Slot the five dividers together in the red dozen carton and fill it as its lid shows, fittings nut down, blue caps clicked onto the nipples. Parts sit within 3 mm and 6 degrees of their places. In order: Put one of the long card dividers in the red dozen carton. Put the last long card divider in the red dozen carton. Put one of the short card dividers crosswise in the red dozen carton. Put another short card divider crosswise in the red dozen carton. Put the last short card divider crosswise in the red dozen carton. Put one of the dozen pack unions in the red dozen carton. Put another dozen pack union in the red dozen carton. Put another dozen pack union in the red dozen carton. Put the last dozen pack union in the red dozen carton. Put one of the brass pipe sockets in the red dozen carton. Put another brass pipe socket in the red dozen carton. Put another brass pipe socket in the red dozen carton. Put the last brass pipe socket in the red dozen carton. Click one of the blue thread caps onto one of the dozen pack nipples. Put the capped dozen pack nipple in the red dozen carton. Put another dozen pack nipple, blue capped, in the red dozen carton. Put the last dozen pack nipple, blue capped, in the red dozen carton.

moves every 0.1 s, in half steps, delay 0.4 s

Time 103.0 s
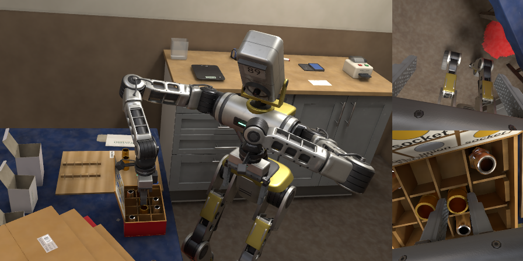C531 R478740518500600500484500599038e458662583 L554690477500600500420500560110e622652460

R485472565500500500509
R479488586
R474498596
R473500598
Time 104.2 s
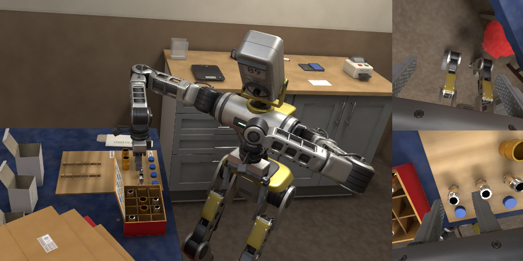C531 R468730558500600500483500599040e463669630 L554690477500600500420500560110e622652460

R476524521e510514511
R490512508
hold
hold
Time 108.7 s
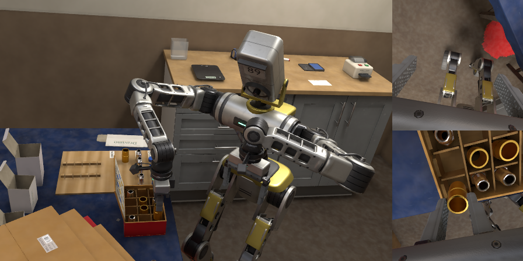C531 R492730498500600500483500599028e466656563 L554690477500600500420500560110e622652460

hold
hold
R500502500500500500510
R500502500500500500503
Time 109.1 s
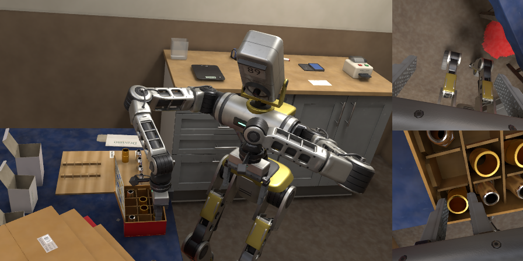C531 R492740498500600500483500599028e466662561 L554690477500600500420500560110e622652460

R500488500
R500462500
R495448517e495468521
R487456543e484470544
R478476569500500500509e473478569
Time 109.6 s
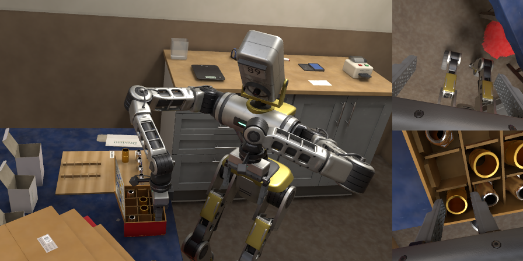C531 R492740498500600500483500599031e466662562 L554690477500600500420500560110e622652460

R471490586
R467498594
R467500599
R467500599
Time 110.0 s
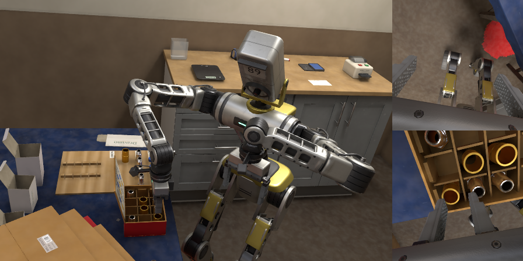C531 R491731503500600500483500599031e464657567 L554690477500600500420500560110e622652460

R464500597
R464500597
R464502597
R462500596
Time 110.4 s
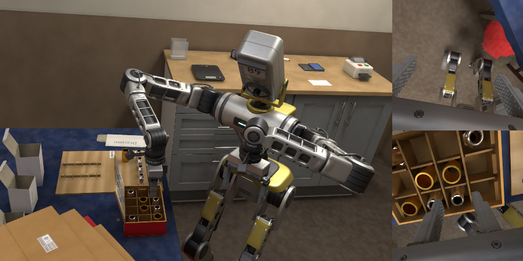C531 R484730525500600499483501599040e457657594 L554690477500600500420500560110e622652460

R459500595
R459500595
R457500596
R452500591
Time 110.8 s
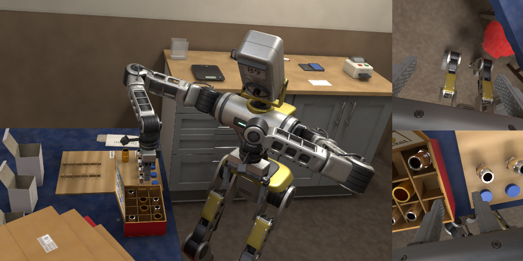C531 R477730544500600499483501599040e458662613 L554690477500600500420500560110e622652460

R446500589e560554581
R442500588e560556564
R439500585
R447510572
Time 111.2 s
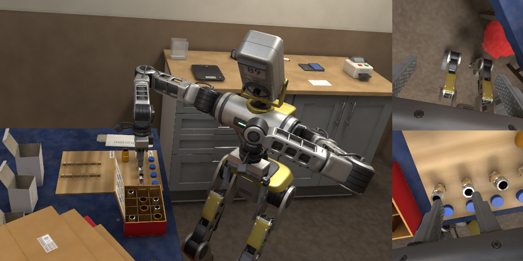C531 R469730565500600499483501599040e467673638 L554690477500600500420500560110e622652460

R464524553
R478524529
hold
R496502501
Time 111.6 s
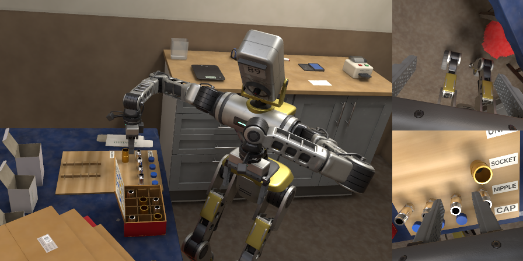C531 R456730586500600499483501599040e482686654 L554690477500600500420500560110e622652459

hold
R500500500
R500508500
R499526498
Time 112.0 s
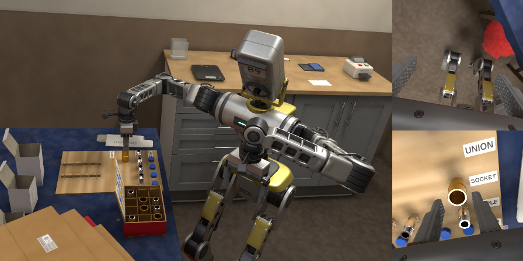C531 R452734592500600500483500599040e485687656 L554690477500600500420500560110e622652459

R499530498
R499516498
R500504500
hold
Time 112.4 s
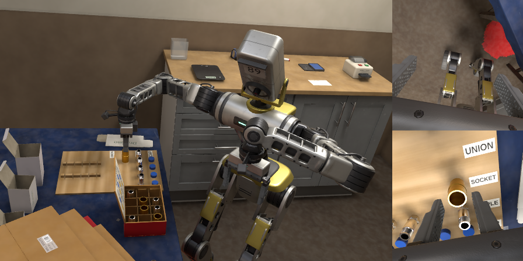C531 R452735592500600500483500599040e485686656 L554690477500600500420500560110e622652459

R500500500500500500460
hold
hold
hold
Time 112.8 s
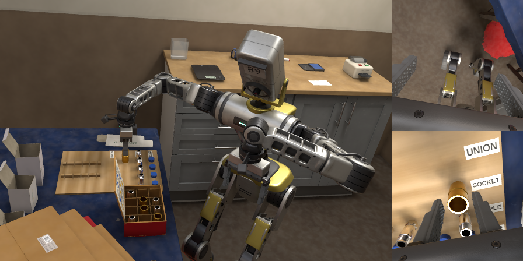C531 R452739591500600500483500599040e484686656 L554690477500600500420500560110e622652459

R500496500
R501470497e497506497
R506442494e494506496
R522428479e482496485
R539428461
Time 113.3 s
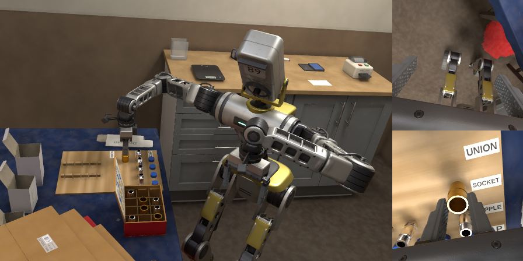C531 R452738591500600500483500599028e484686656 L554690477500600500420500560110e622652459

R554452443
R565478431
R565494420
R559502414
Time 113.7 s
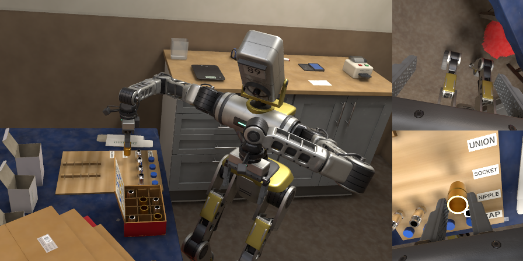C531 R455726588500600500483500599028e483686654 L554690477500600500420500560110e622652460

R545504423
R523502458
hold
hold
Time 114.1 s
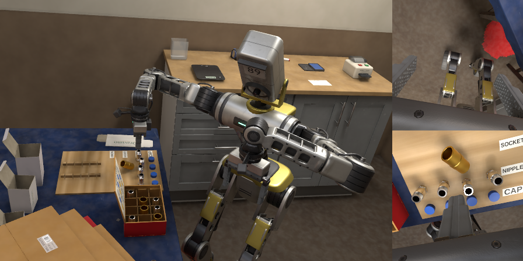C531 R469722570499600501483499599000e469675641 L554690477500600500420500560110e622652460

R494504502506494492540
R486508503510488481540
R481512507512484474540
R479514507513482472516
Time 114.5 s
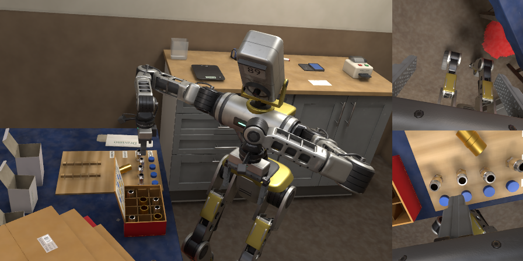C531 R472722565500600500483500599000e466671636 L554690477500600500420500560110e622652460

R479512507515482471500
R479510507515482471500
R481512507515482469500
R482512509517482469500
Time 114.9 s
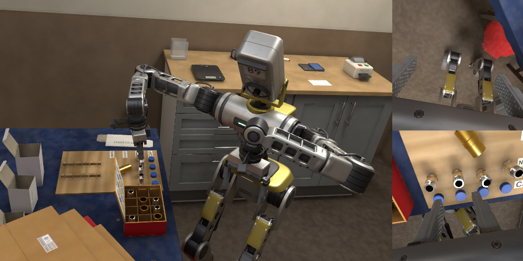C531 R469724566514599508474496596044e464670634 L554690477500600500420500560110e622652460

R482510509517482471500
R484508508515480471500
R484508508515480469500
R484508508515482469500
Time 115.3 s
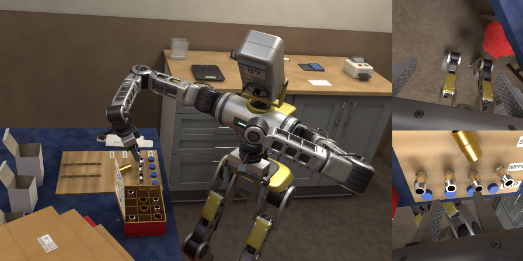C531 R464727568537590525458493590044e460668624 L554690477500600500420500560110e622652460

R484506508515482471500e490498442
R486506507515482471500
R481510507513482472500
R477518506513484476500e497502431
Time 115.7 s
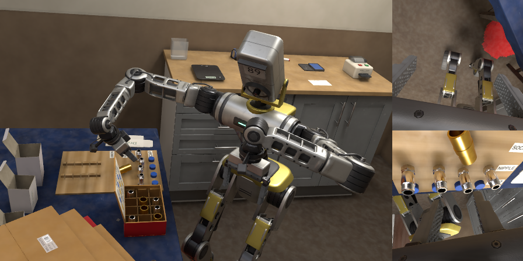C531 R461728569550578538445494583044e458668615 L554690477500600500420500560110e622652460

R470534506508490487500e500502439
R467542503e501516461
R478532504
hold
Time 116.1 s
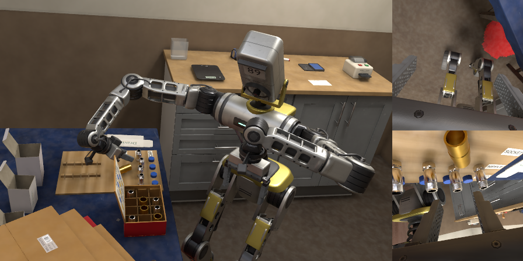C531 R457731571560559555433500574044e455669599 L554690477500600500420500560110e622652460

hold
R500500500
R500504500
R499522498
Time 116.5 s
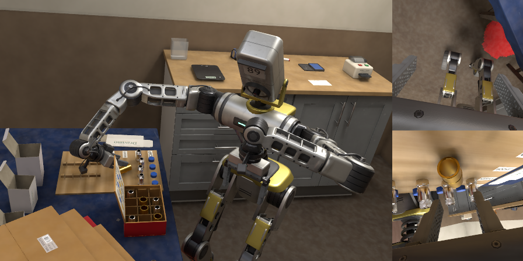C531 R452737572560557556432500573044e455671593 L554690477500600500420500560110e622652460

R501542497500502500500
R501550497
R500546500
R500528500
